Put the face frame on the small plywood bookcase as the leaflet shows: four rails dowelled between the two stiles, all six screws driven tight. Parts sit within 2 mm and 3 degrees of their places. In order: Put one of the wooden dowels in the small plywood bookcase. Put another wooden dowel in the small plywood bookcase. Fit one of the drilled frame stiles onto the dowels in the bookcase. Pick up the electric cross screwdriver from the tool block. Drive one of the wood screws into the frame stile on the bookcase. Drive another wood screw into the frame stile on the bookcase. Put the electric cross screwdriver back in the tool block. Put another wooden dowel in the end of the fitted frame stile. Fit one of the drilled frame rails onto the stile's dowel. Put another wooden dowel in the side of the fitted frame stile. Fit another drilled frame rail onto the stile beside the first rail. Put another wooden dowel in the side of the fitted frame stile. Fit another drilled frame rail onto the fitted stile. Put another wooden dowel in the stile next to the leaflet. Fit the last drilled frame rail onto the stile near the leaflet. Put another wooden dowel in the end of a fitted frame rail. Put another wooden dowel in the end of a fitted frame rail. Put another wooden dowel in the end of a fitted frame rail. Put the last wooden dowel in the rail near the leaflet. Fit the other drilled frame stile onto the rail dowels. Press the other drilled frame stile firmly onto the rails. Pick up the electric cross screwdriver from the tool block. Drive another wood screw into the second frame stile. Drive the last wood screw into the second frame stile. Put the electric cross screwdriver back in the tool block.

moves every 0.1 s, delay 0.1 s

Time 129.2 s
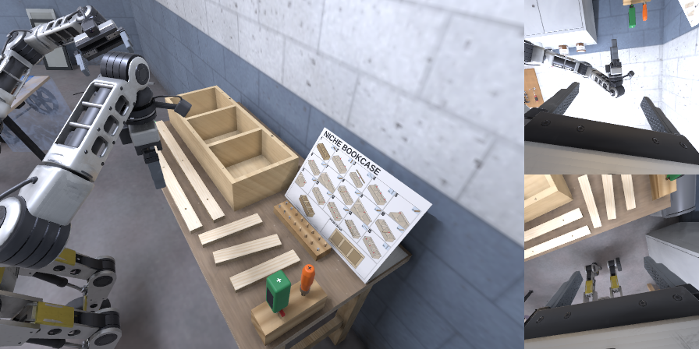C542 R442607370500600500542500409110e419584309 L406567430551514415585476547110e312582488

L528465542448477522500e488505503
L526475543449480523500e490504502
L523485538452482523500e492502501
L520496531455484522500e494501501
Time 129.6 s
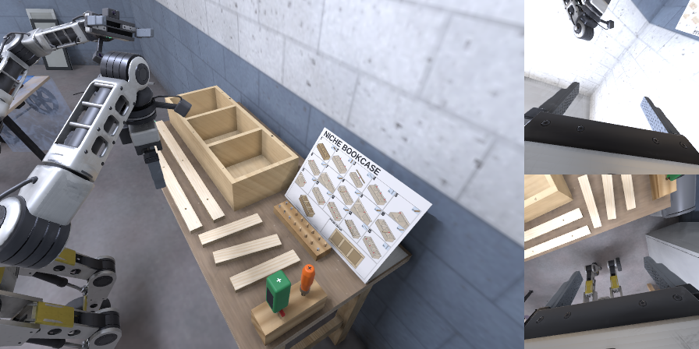C542 R442607370500600500542500409110e419584309 L418554448578479441561549563110e307584489

L516508523458485522500
L513521518462486524500
L509532517465486525500
L505541516468485526500e496499499
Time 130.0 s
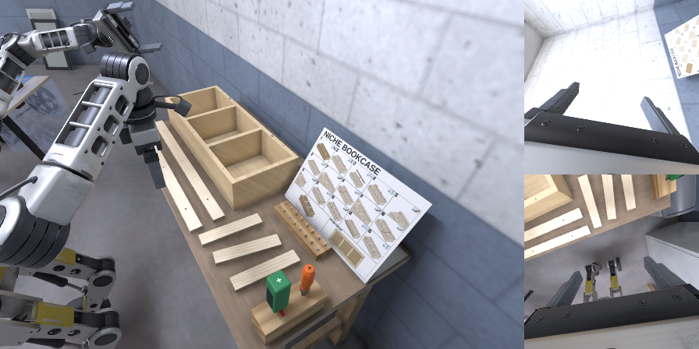C542 R442607370500600500542500409110e419584309 L425559458595483474524593527110e304584490

L499550514470484528500
L492557511472483529500
L484560509474483529500
L477562508477483530500
